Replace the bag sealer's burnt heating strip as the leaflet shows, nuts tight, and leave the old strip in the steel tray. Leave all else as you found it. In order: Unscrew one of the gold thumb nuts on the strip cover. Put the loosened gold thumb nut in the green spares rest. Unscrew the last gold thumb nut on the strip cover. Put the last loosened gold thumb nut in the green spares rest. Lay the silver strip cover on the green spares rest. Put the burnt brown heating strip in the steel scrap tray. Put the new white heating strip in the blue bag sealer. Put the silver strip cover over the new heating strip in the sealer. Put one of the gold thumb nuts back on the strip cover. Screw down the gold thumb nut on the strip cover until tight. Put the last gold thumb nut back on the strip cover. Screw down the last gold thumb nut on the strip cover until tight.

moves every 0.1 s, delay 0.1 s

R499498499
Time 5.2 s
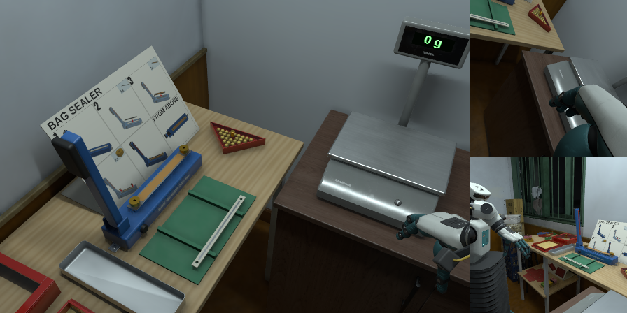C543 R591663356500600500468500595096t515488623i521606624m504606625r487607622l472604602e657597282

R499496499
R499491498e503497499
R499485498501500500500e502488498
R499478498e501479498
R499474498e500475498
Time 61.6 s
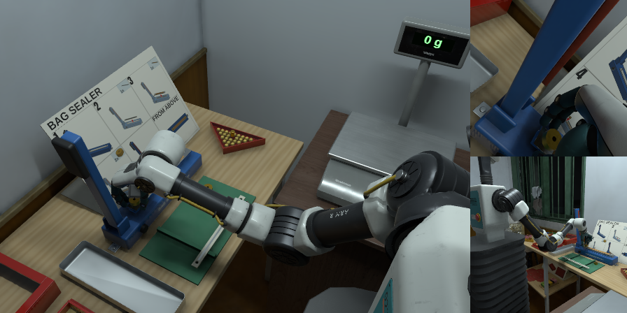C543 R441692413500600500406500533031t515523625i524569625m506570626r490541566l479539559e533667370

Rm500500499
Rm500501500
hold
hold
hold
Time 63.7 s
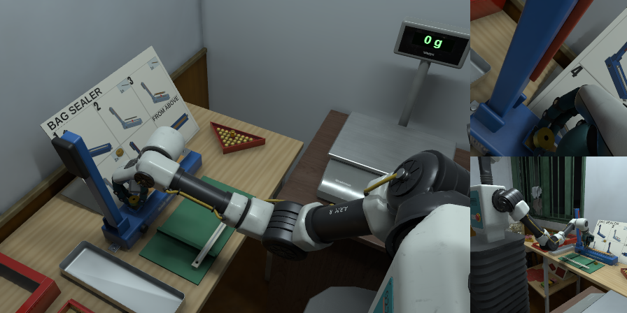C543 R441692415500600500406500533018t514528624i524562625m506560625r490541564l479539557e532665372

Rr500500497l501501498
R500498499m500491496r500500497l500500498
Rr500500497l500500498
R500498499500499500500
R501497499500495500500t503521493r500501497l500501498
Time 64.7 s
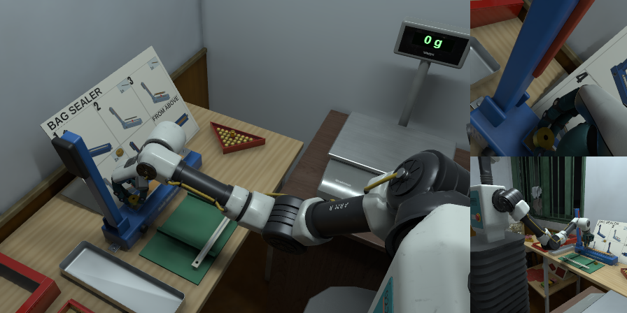C543 R441692415500600500402500519017t515529624i524562626m506559625r490542557l478541551e532664375

hold
R501496499
R501490498
R503483496
R511482486501503500500
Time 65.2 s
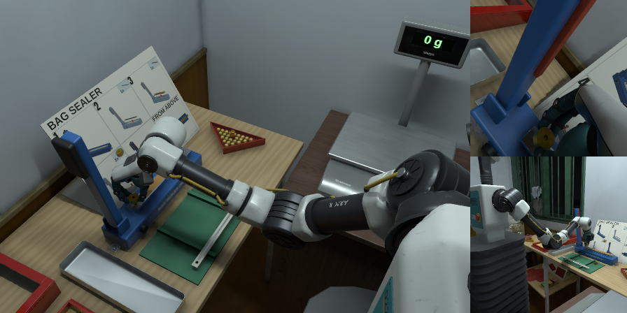C543 R441689415500600500401500512017t515529624i524562626m506559625r490542556l478541551e532663377

R520487474500507500500
R528496462500510500500
R532502459500511500500
R531514460500510500500
R527524465500509500500t501520494i498489496r500501499
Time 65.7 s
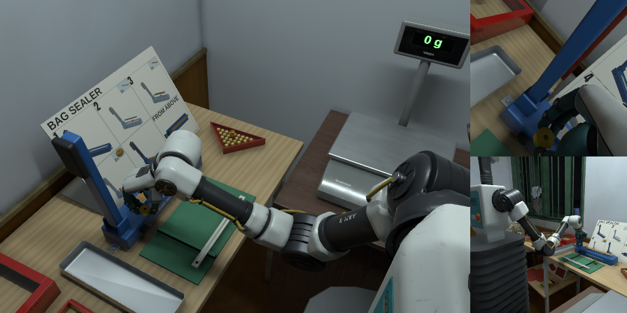C543 R452687401500600501403500525017t515529624i524562626m506559625r490542556l478541551e541671369

R519535475500506499500
R511539485500504499500
R504534494
R502526498
R500516499
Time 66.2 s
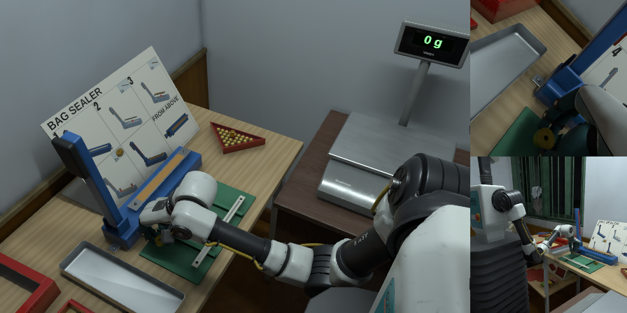C543 R459703392500600500406500533017t514528624i523562625m506559625r490543556l478541551e552679356

R501511499
R500505499
hold
hold
R500499499t502516495i499492497m500494497
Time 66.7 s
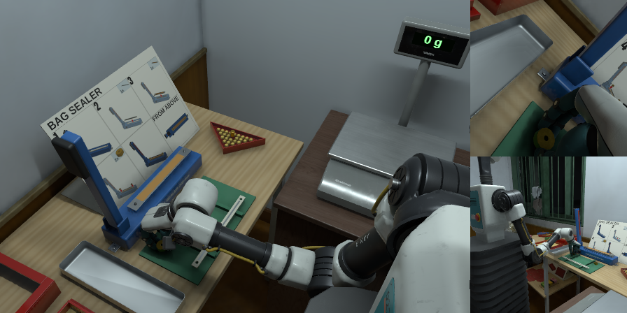C543 R459708392500600500406500533017t513528624i523562625m506559625r490543556l478541551e553679355

Rt501505499i500497499m500498499
Rt500499500i500501500m500501500
Rt500497500i500503500m500503500
Rt500495500i499505500m500505500
Rt501487500i500514500m500517500r500498504l500500503
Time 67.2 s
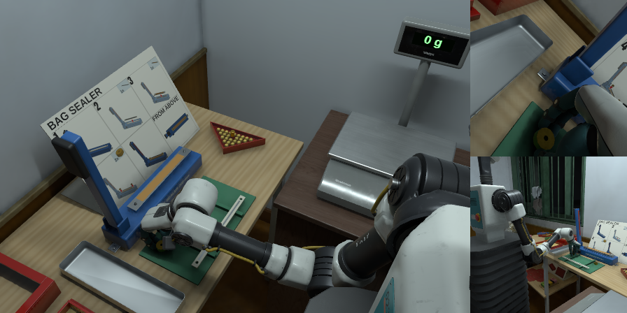C543 R459708392500600500406500533022t513526624i523564625m506562625r490543556l478541551e553679355

Rt502486500i500515500m500514500r500499504l500499503
Ri500514500m500508500r500498507l501498506
Rt501500500m500502500l500499503
Rt500504500i500504500r500500503l500500503
Ri501501500r500500502l500500502
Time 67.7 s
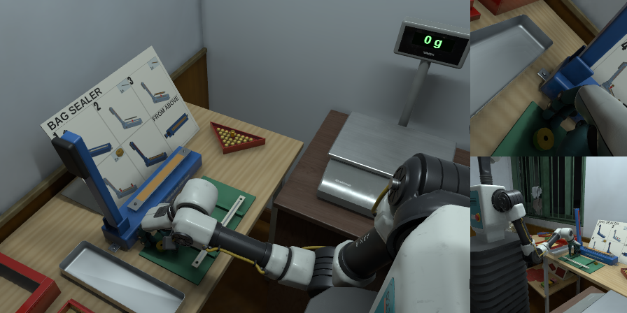C543 R459708392500600500406500533050t515514624i523582625m506576625r490540563l478540557e553679355

Ri501499500m501501500r500500502
R500497499t500502500i500501500m501500500r500500502l501499502
R500489499t501510499i499496500m500495499r500500499l501500500
R500477500t501518497i499491500m499491498r500500497l501500497
R499463505t501520496i499489499m499491498l501500497
R499456513500501500500t499491501i501499500m500505501r500500502l500500502
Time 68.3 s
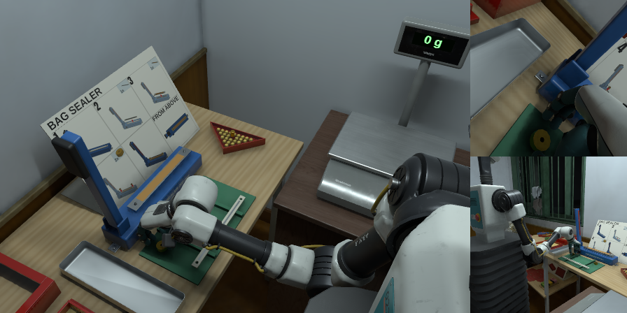C543 R459704392500600500406500533033t516526623i523578625m506571624r490540564l479539558e552679356

R497459529500503501500r500500502l500500502
R496471543500505501500r500500502l500500502
R495484553500505501500r500500501l500500501
R494492557501505501500
R494496557501506502500
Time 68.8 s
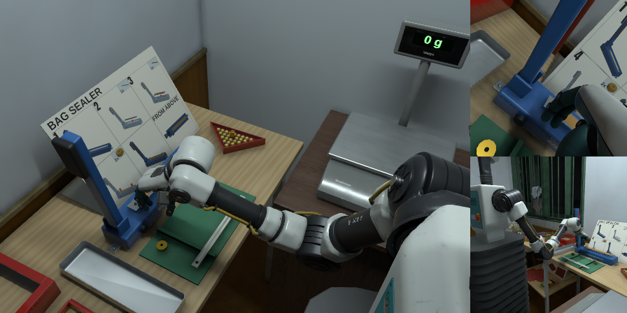C543 R457689408499600500408499538044t515518624i524577625m506576625r490540565l479539559e548672373

R494497556501506502500
R495499552501505502500
R496502546501505501500
R498509530
R499514514
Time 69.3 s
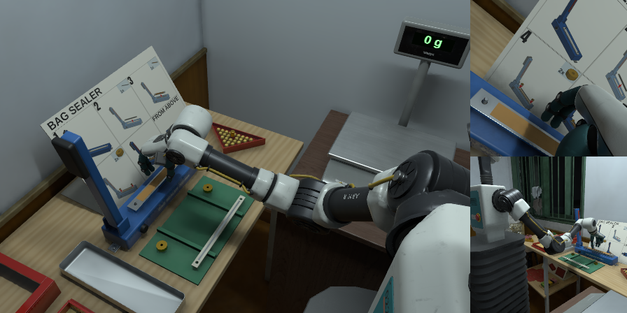C543 R454689436497600501411497546044t515517624i524577625m506576625r490540566l479539559e545662387

R501517502501500501500
R501514498
R501509498
hold
hold
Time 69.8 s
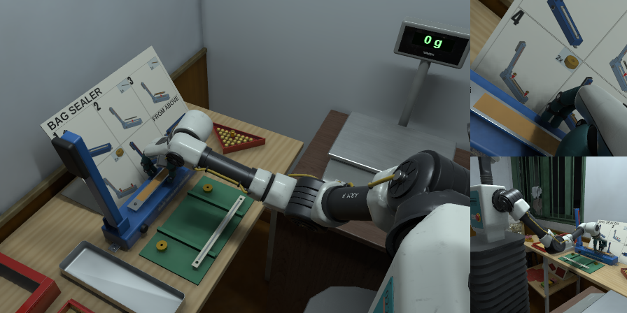C543 R454696439496600502412496547044t515517624i524577625m506576625r490540566l479539559e544662387

hold
R501498498t500505500i500495500m500496500
hold
Rt500505500i500496500m500496500
Rt500504500i500496500m500496500
Rt500504500i500496500m500496500
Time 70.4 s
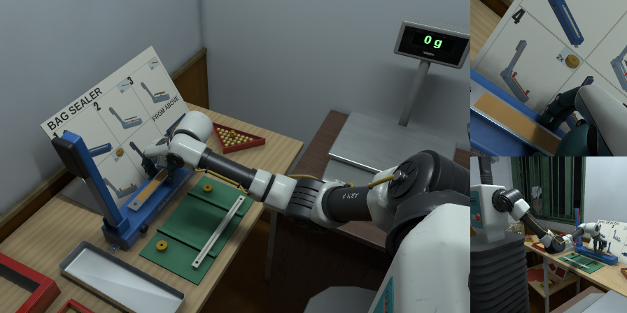C543 R454696439496600502412496547035t515522624i524572625m506572625r490540566l479539559e544662386

Rt500504500i500496500m500496500
Rt500499500i500496500m500496500
Ri500496500m500496500
Rt500502500i499500500m501500500
Rt501512498i499498499m500498499r500500499l500500499
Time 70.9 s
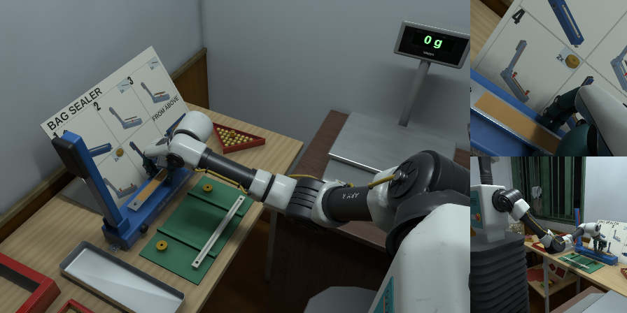C543 R454696439496600502412496547029t515523624i524566625m506567625r490540566l479539559e544662386

Rt502520495i499495498m500495498r500500497l501500497
Rt502522493i499490497m499491496
Rt502520494r500500497l501501497
Rt502520494i499489497m500490496r500500497
R500495499r500500497l500500498
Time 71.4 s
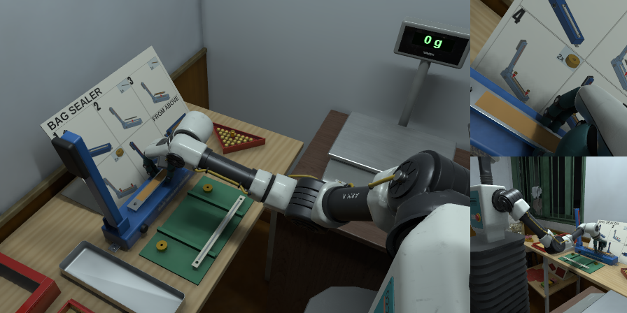C543 R454696439496600502412496547025t515527624i524566625m506566625r490540562l479540556e544663386

R500492499r500500497l500500498
R500488499l500500498
R500486499m499491497r500501497l500501498
R500485499
R501485499
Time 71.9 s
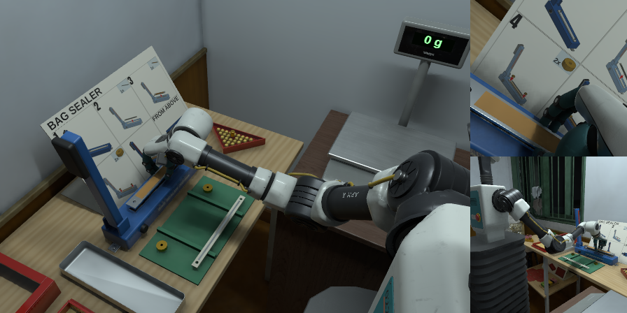C543 R454693439496600502412496547025t515526624i524566625m507566624r490540558l479540553e544662387

R501487499r500501499l500501499
hold
hold
Rr499501499l500500499
hold
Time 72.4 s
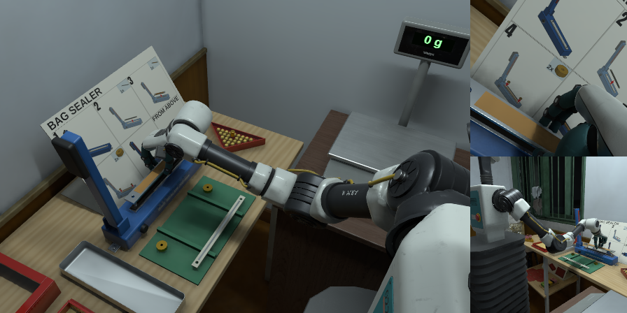C543 R454689440496600502412496547025t515526624i524566625m506566625r490542556l478542551e544661388

R501497498
R504492494
R510487489
R521490478
R531497468
R538502460
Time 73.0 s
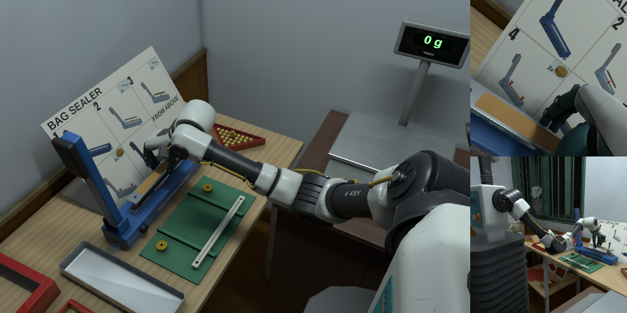C543 R457686436496600502412496547025t515526624i524566625m506566625r490542556l478542551e549662389

R540503458
R540506458
R537511460500499499500
R528524469
R518535479
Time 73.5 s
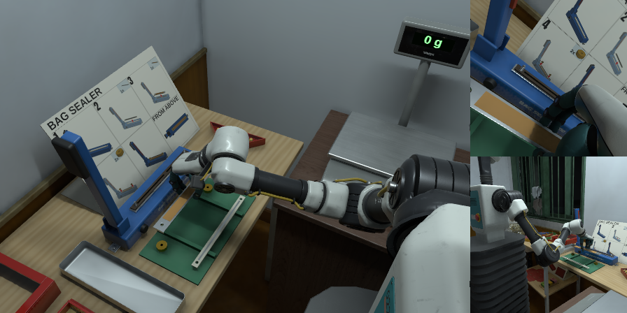C543 R476689416496600503412495547025t515526624i524566625m506566625r490542556l478542551e575667388

R509537489
R503529496
R500519499
R500512499
R500506499
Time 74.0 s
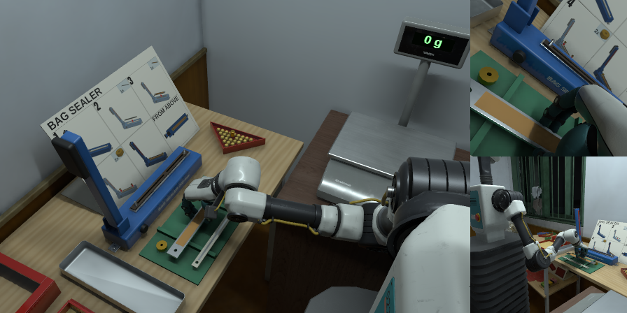C543 R481704411497600502412496547025t515526624i524566625m506566625r490542556l478542551e581672379

hold
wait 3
R499498499
R498498499
hold
hold
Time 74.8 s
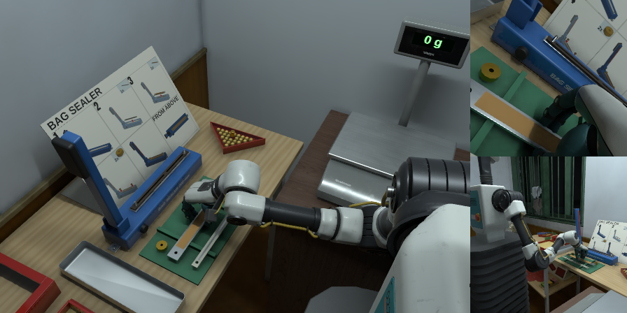C543 R481706411497600502412496547025t515526624i524566625m506566625r490542556l478542551e581672378

hold
Rt500516496i499493498m500493498r500501500
Rt500505499i500497499m500498499r500501500
Rt500499500i500501500m500501500r500499500
Rt501497500i500503500m500503500r500499500
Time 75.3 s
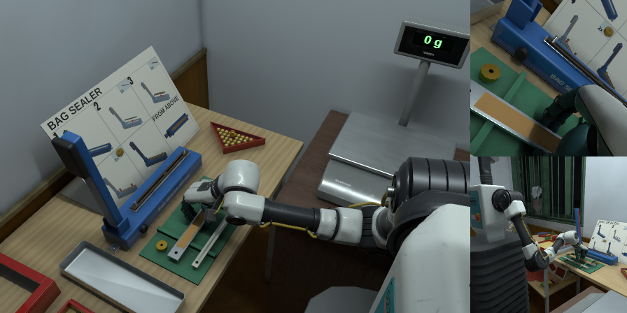C543 R481706411497600502412496547026t515525624i524566625m507567625r490543556l478542551e581673378

Rt501496500i500505500m500505500
Rt500493500i500508500m500507500r500499504l500499503
Rt500495500i500506500
Rr500499507l501498506
Rl501499503
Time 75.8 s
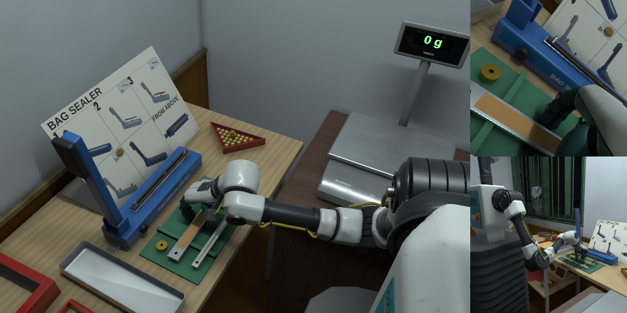C543 R481706411497600502412496547042t515518624i524575625m507575625r490541560l478540554e581672378

Rr500500504
R500497499r500500502l500500502
R500490499r500500502
R499481500
R493468502l501500502
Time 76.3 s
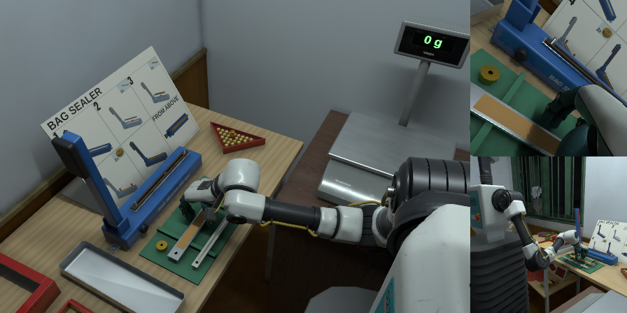C543 R481703411497600502412496547042t515518624i524575625m507575625r490540566l478539558e581672380

R485462505
R470467509499501499500
R458478514
R450489516499502498500
R449494517
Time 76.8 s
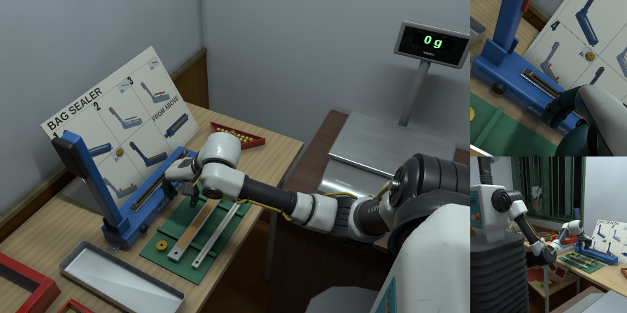C543 R469691416498600501412497548042t515518624i524575625m507575625r490540566l479539560e566671382

R451495517500501499500
R456495515500501499500
R466496512
R477497507500501500500
R489498504
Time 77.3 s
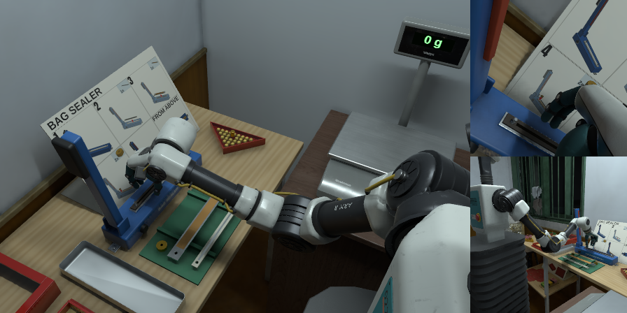C543 R447689423500600500413501549042t515518624i524575625m507575625r490540566l479539560e537666377

hold
hold
hold
hold
hold
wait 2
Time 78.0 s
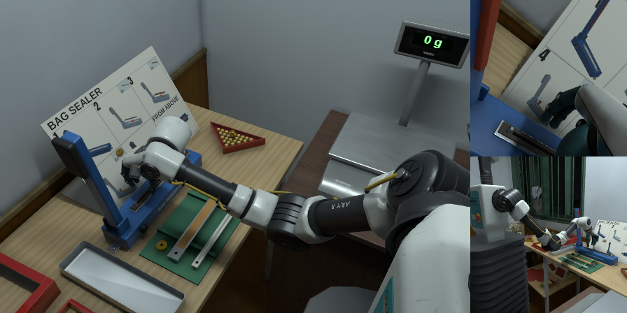C543 R445689424500600500413500550042t515518624i524575625m507575625r490540566l479539560e534664376

Ri500502501m500499500
Rt500493501i498509502m499491497
Rt499482501i495519501m498476480
Rt500475499i493524498m499471459
Rt500478498i494519497m501481460
Rm501494477
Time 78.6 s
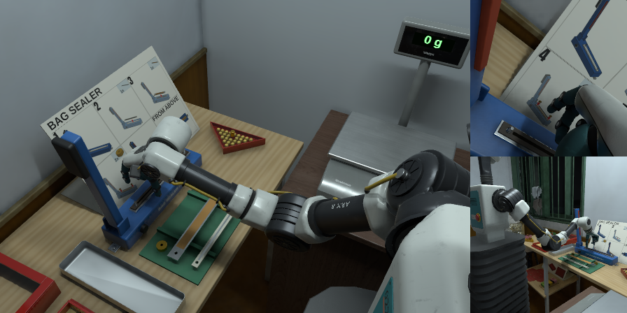C543 R445689424500600500413500550061t515497625i518599625m505546592r490540566l479539560e534664376

Ri498503499m501498492
Rm500500495
hold
R501499499t500515501i500489501
R501502499t500516500i500483499
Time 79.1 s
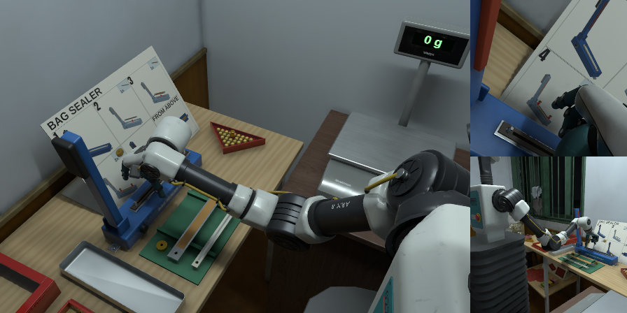C543 R445689424500600500413500550070t515489623i515604624m506543575r490540566l479539560e534664376

R502504498t500513497i500485495
R501505498t500509492i500485483
R501504498t501512484i501489485
R501505499t501510486i501490490
R501505499t501511491i502490498
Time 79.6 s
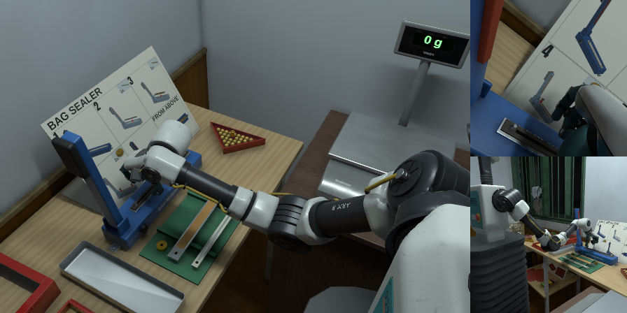C543 R445692424500600500413500550032t516514612i516577609m506543575r490540566l479539560e534665376

R501507499t500510497i501489500
R501508499t501511499i501495500
R501510499t500503500
R501510499t500500499i501496498m500500498r500500499l500500499
R501510499t500499500i500498500m501500500r500499500l500499500
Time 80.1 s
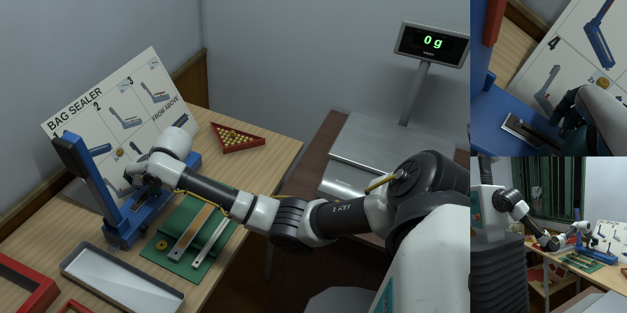C543 R445697424500600500413500550014t517526607i518567608m506543574r490540566l479539560e535665375

R501507499t501502500r500500501
R500503498t500501500i499500500m500500501r500500501
Rt501505498i501495498m500500498r500501498l500501499
Rt500502500i500500501m499500500r500500499l500501500
R501498499t500503499i500498499m500500499
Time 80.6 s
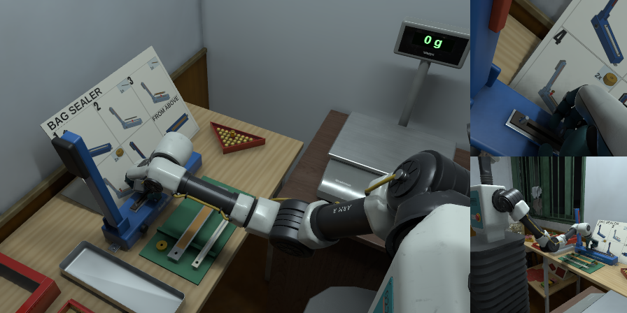C543 R445700424500600500413500550009t518529605i518563607m507543573r490541565l478539559e536666374

Rt500503501i500496501m500500501r500500501
Rt500504501
Ri500496501
Rt500501500i500499500
Rt500501498i500497498r500500499
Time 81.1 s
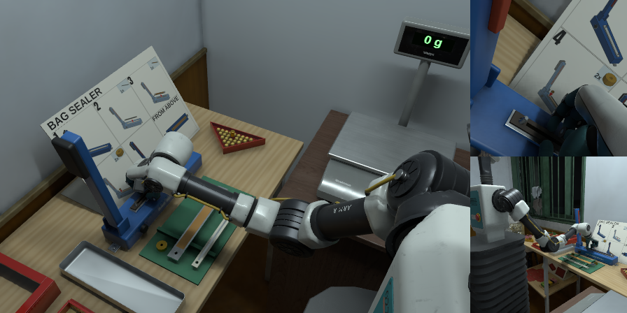C543 R445700424500600500413500550004t517532607i518560608m506543574r490540566l478539560e536666374

Rt501502498i501496498m500500498r500500497l501500498
Rt501503498i501495498m500500497
Rt500504499m500500497r500500497l500500497
Rt500504498m500500497r500500497
Rt500505498i501494497m500500497r500500497l500500498
Ri501493497m500500497r500501497l501501498
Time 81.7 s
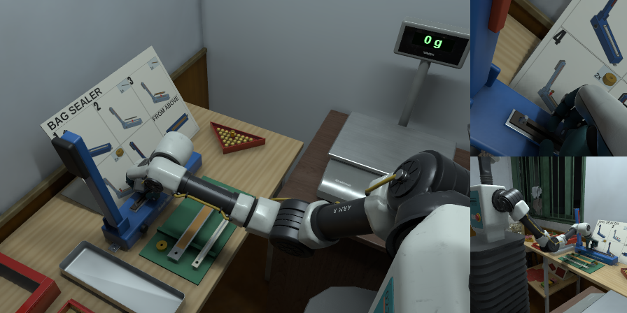C543 R445700424500600500413500550004t518533606i518559608m506543570r490540561l478539556e536666374

Rt500506497i501492496m500500497l501501498
R501496499
R501492499t501507497m500500497r500501498l500500498
R501487499
R501485499
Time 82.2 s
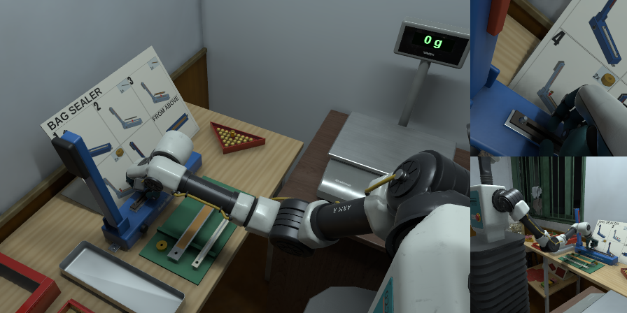C543 R446698424500600500413500550004t518533607i518559608m507543565r490542558l479540553e536666375

R502489499m500501498r499501498l500501498
R502495498
R502500498
hold
hold
